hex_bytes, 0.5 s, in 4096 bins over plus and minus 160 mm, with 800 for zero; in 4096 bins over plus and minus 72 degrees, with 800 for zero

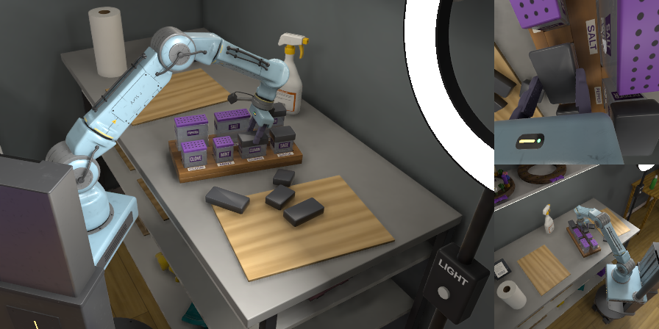R 37 832 1322, -32 94 -11, -30 1 96, 53. Base. Camera 936, 2 59 81, 100 -3 0

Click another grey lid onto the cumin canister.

85281A70C8207FD816176800800800
